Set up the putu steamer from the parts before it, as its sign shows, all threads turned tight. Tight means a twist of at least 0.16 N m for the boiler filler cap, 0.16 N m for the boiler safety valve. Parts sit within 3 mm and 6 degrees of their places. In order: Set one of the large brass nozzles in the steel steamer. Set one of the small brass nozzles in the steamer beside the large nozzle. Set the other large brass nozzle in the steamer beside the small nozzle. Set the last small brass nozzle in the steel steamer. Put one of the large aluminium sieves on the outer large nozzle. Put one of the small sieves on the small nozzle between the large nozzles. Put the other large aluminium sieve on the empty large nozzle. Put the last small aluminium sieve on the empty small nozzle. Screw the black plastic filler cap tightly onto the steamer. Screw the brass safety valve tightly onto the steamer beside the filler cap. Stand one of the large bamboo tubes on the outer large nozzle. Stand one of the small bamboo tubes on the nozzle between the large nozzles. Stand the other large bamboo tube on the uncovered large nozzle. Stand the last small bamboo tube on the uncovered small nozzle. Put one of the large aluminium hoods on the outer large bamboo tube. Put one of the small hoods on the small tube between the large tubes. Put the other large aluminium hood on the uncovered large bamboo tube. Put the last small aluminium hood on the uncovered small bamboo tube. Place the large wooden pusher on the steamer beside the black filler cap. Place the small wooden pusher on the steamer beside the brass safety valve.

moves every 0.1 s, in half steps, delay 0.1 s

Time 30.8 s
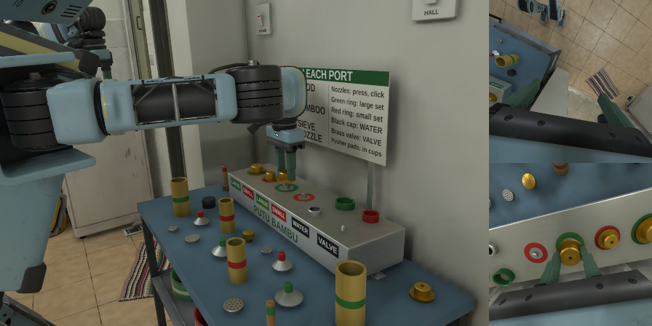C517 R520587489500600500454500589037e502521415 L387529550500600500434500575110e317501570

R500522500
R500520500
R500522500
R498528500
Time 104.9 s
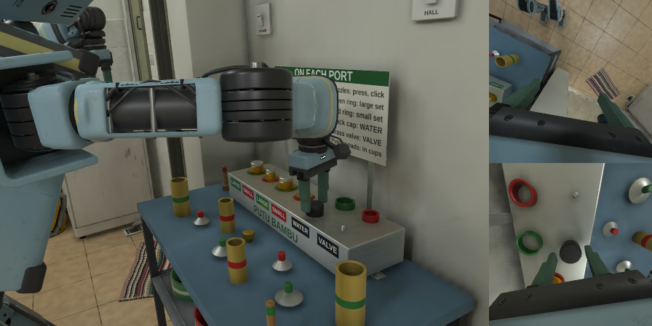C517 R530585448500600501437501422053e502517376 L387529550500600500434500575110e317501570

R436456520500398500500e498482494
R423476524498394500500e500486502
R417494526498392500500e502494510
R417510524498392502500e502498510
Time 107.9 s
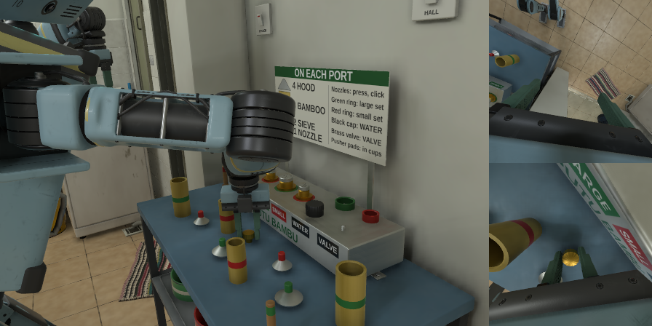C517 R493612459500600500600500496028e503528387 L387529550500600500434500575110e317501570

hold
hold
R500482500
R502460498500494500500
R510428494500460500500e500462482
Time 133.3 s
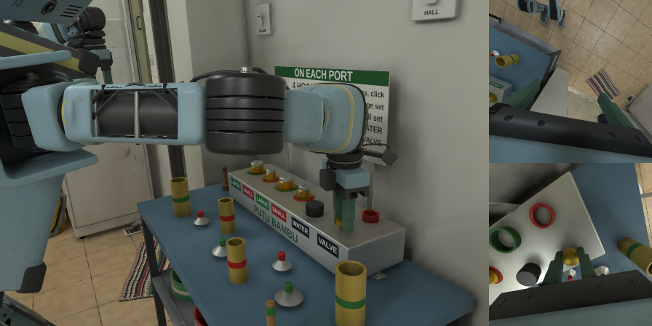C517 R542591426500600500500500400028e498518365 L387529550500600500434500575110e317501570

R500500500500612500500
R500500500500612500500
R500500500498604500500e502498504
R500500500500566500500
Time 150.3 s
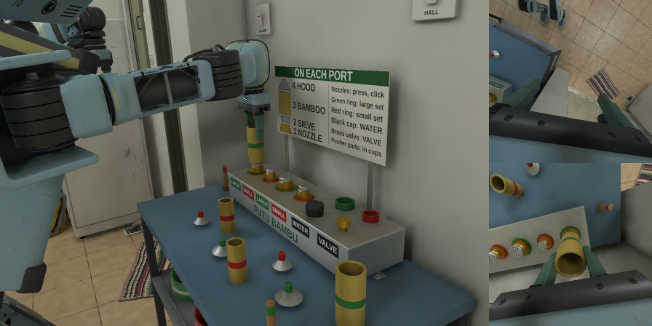C517 R502567525500600500453500588047e485514449 L387529550500600500434500575110e317501570

R500516500
R500520500
R500522500
R500520500
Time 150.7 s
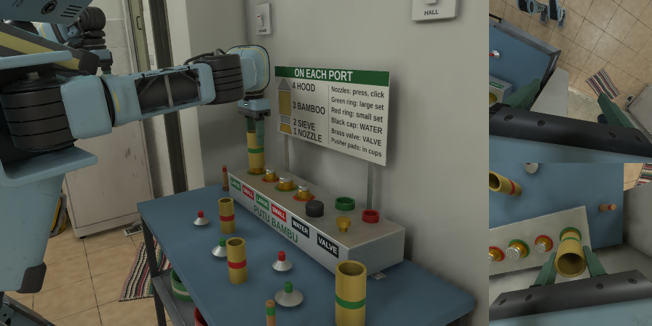C517 R502571525500600500453500588047e485516449 L387529550500600500434500575110e317501570

R500516500
R500510500
R500504500
hold
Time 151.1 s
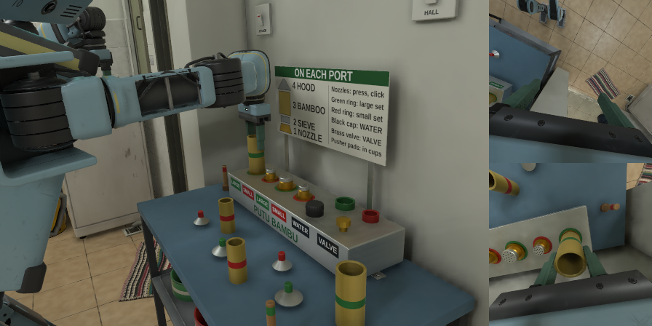C517 R502574525500600500453500588047e485517449 L387529550500600500434500575110e317501570

hold
R500502500500500500515
hold
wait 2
R500490500
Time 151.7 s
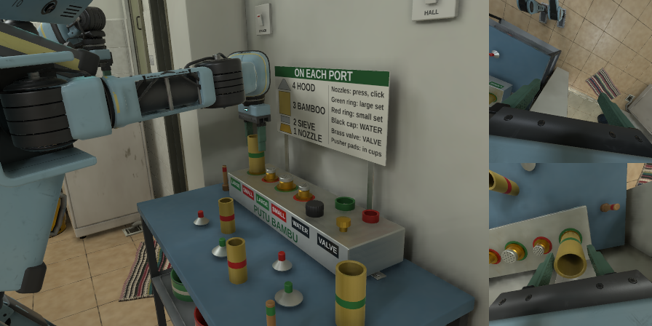C517 R502574525500600500453500588062e485517449 L387529550500600500434500575110e317501570

R500474500
R498448498
R498422496
R492422482
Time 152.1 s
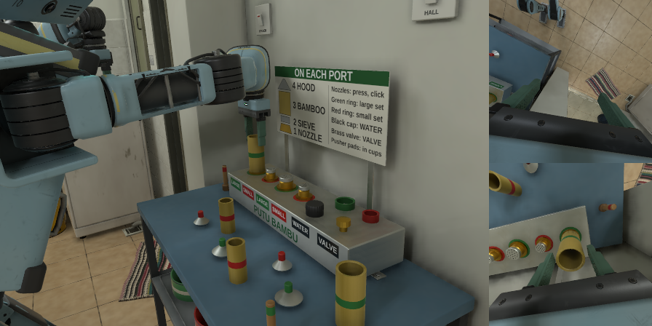C517 R502566524500600500453500588062e485512449 L387529550500600500434500575110e317501570

R483450458
R474490437500500500492
R468522423
R462544413e548512411
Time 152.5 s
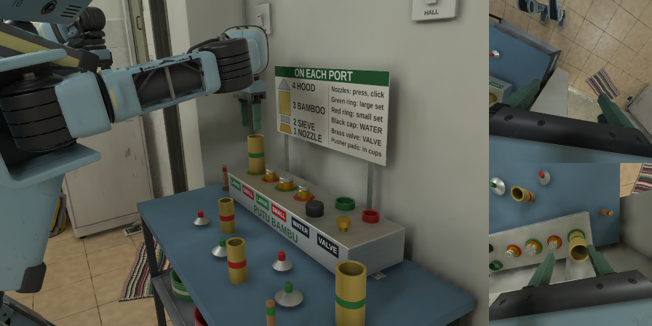C517 R497558515501600500453500588054e494509435 L387529550500600500434500575110e317501570

R457554403
R455558395
R453560391
R453562393
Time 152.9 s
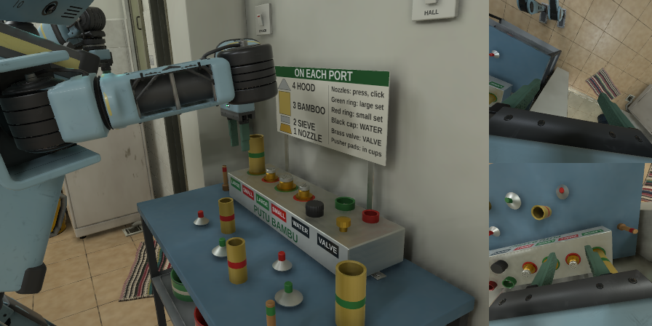C517 R488569493501600501453500588054e502514414 L387529550500600500434500575110e317501570

R458564405
R466564423
R481554456e503518466
R494540484
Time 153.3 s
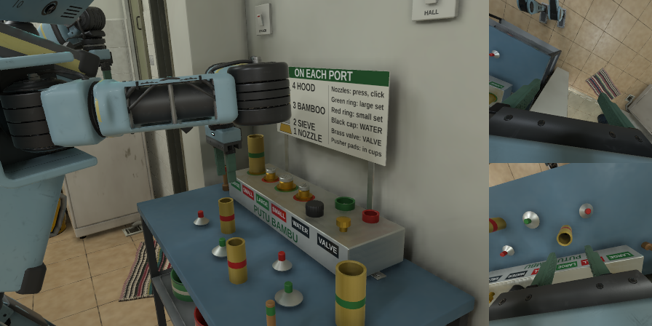C517 R481581476500600501453500588054e504519402 L387529550500600500434500575110e317501570

R498520498
hold
R500500500
hold
hold
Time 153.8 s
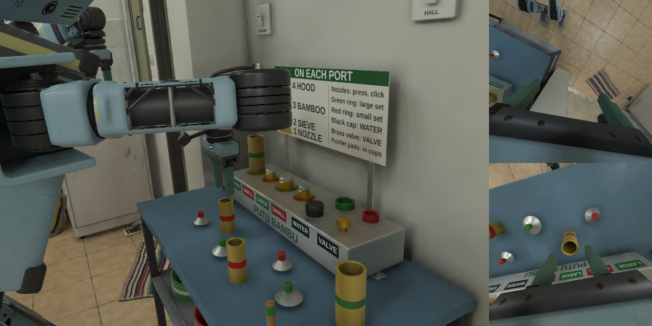C517 R480586474500600500453500588054e504520401 L387529550500600500434500575110e317501570

R500518500
R500538498
R500548498
R502546500
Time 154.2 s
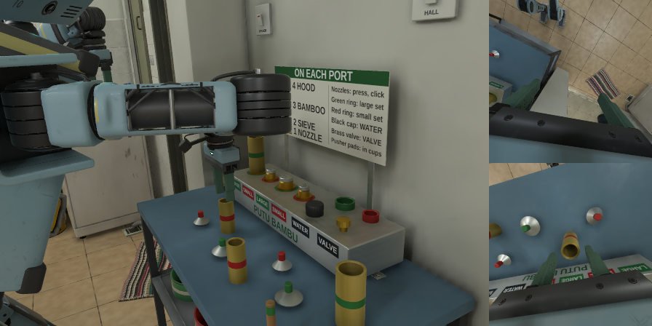C517 R480591474500600500453500588054e504522401 L387529550500600500434500575110e317501570

R502542500
R500536500
R500524500
R500514500
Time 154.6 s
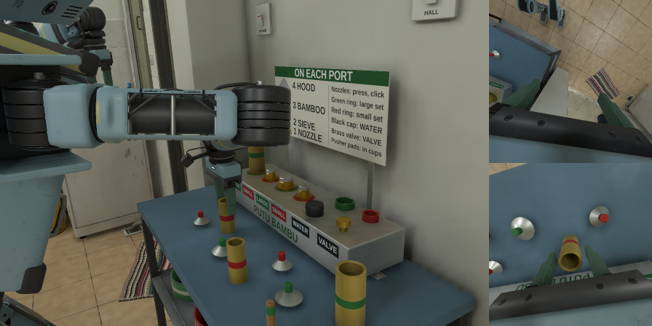C517 R480600474500600500453500588054e504528402 L387529550500600500434500575110e317501570

R500506500
hold
hold
R500500500500502500460
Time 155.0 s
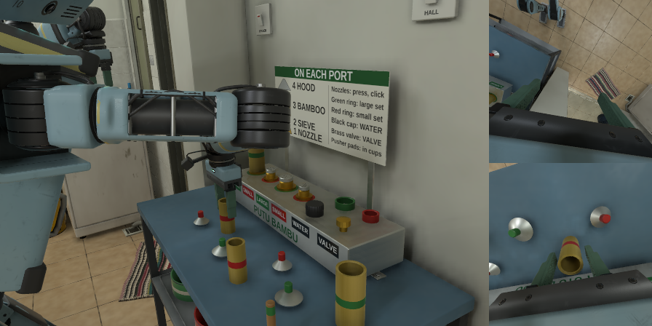C517 R480601474500600500453500588054e504528402 L387529550500600500434500575110e317501570

R500500500500502500460
R500500500500500500460
R500500500500498500490
R500500500500500500490
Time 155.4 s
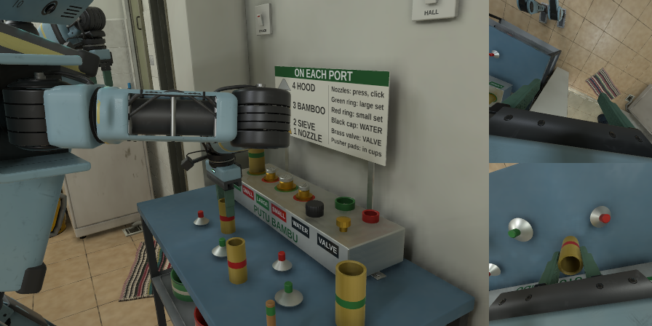C517 R480601474500600500453500589036e504528402 L387529550500600500434500575110e317501570

R500500500500500500490
hold
hold
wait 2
R500486500
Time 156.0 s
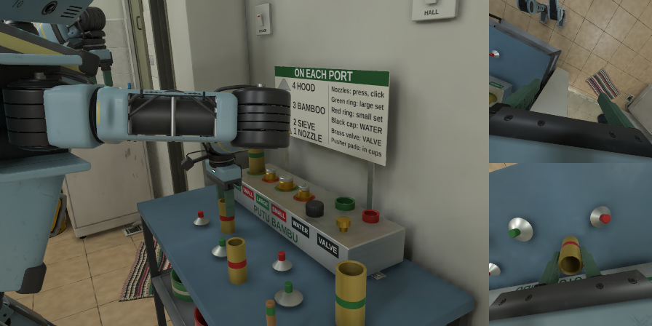C517 R480601474500600500453500589036e504528402 L387529550500600500434500575110e317501570

R504466502
R512436514
R525416527e500454516
R541410547
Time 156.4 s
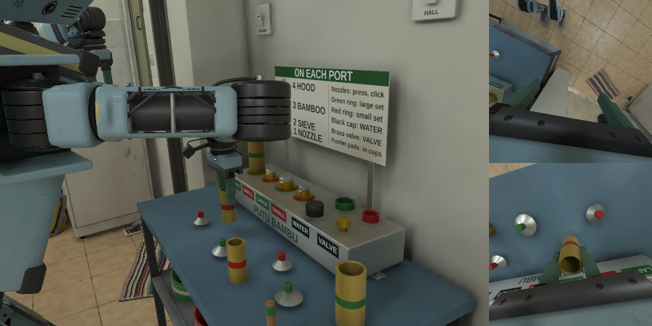C517 R483589476500600500453500589036e504522403 L387529550500600500434500575110e317501570

R556416561
R566428572
R572434578
R574444578
